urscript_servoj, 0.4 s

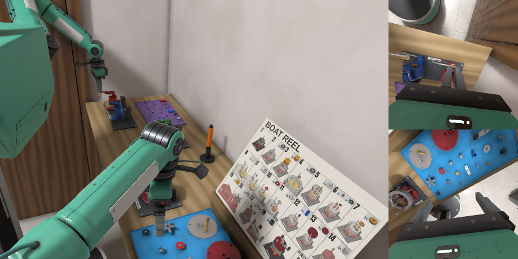R joints 69 53 -69 115 -100 98 -121, 517 -256 998, 0 0 -100, 0 -100 0, 110. L joints 51 128 -92 123 93 -50 -163, 169 630 935, -1 0 -100, -40 91 0, 8. Torso joints 680. Base. Camera 530 -764 1536, 9 86 -50, 100 -6 8
servoj([1.2076, 0.9334, -1.2117, 2.0114, -1.7375, 1.7161, -2.1141]) # right
rq_move(0) # right
servoj([0.8911, 2.2320, -1.6104, 2.1453, 1.6215, -0.8657, -2.8401]) # left
rq_move(237) # left
set_torso([0.680])
set_base([0.000, 0.000, 0.0000])

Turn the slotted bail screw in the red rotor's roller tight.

servoj([0.8766, 2.2339, -1.6070, 2.1451, 1.6232, -0.8477, -2.5470]) # left
rq_move(202) # left
set_base([0.000, 0.000, -0.0006])
